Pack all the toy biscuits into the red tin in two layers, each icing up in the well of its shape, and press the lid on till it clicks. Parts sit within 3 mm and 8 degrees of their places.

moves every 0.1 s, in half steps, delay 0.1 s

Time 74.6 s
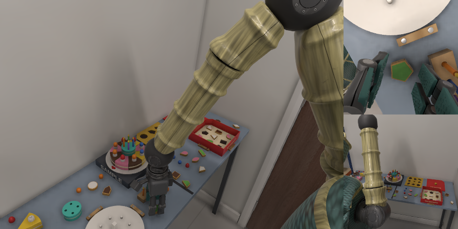C532 R504667376500600500476500597047e557502360

R500506500e495504512
R500514500e491508520
R500520500e487512515
R500518500e488512507
R500512500e492508508
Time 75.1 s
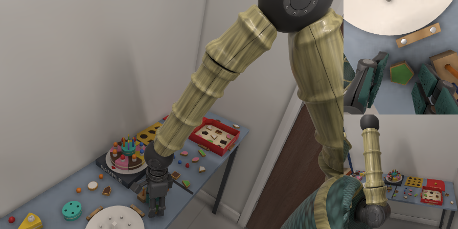C532 R504670376500600500476500597047e556504362

R500508500e496504510
hold
hold
hold
R500500498500498500460
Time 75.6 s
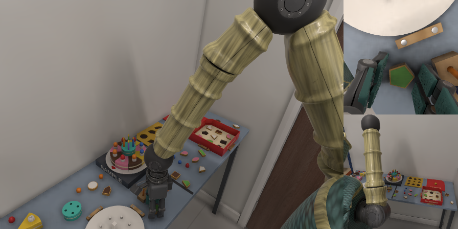C532 R504671376500600500476500597047e554505364

R500500500500498500460
R500500500500500500460
R500498500500500500490
R500500500500500500490
R500500500500500500490
hold
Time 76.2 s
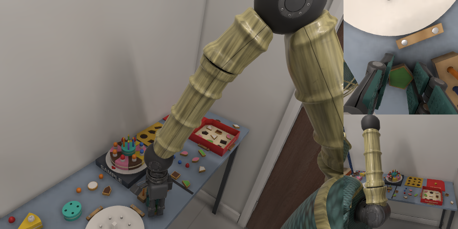C532 R504671376500600500475500597031e554505364

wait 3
R500486500
R500470500
R500446498
R500432500
R506428510500504500500e560462497
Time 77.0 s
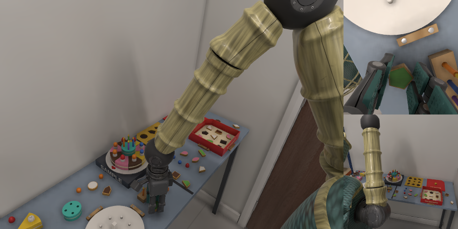C532 R504665376500600500475500597031e560501362

R513436525500508500500
R524460547500512500500
R533482568500516498500
R540496584500520498500
R545498596500522500500e528498549
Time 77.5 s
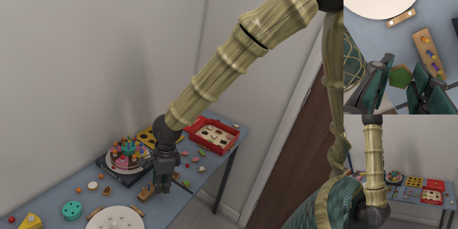C532 R509651386500600500483500599031e573494364

R551500601500522500500e529500555
R551500601502520500500e526502549
R549500601502520498500e522502543
R547500600502522498500e522504541
R549500601502522500500e522506543
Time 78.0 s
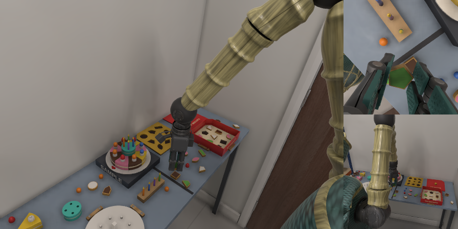C532 R522651413500600499503501600031e581494379

R549500603502520500500e522506543
R549500603502520498500e520508543
R549500601502522498500
R547500600502522500500e501510526
R549498601502520500500e499512528
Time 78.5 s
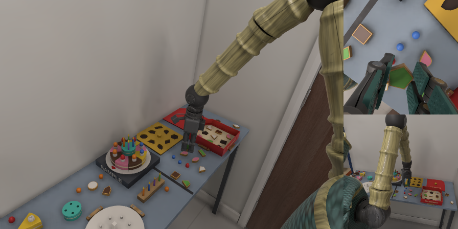C532 R536651440500600499523501597031e588496393

R547498600502520498500e508514536
R549500601502522498500e514518545
R549502601502522498500e516520547
R547502600502520500500e514522549
R547510600502520500500e509528553
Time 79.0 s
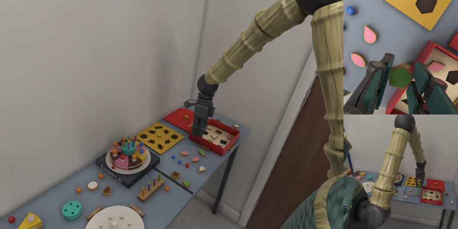C532 R550651468500600500542500591031e592500404

R545520596502520500500e507532554
R540532582502520498500e501536554
R531534564502518498500e498534546
R518528537502510500500e495526530
R509518518502506500500e495516516
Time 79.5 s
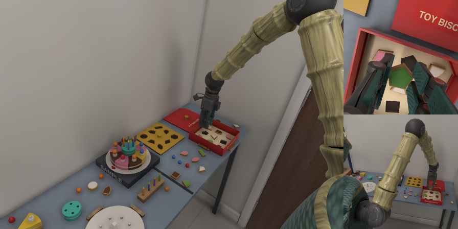C532 R561657492500600500558500581030e594509419

R504506506
hold
hold
hold
hold
R498514500500498500500
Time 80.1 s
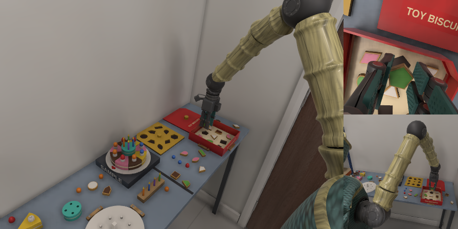C532 R563660494500600501561499580031e593511421

R498528498
R498534500
R500530500
R500524498
R500520498
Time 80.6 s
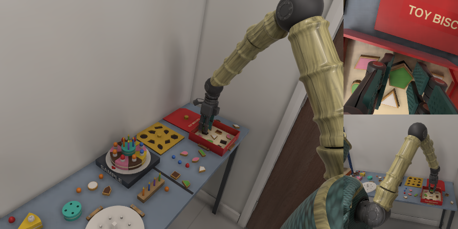C532 R562667494500600500560499580030e591515424

R500514500
R500510500
R500506498
R500506498
hold
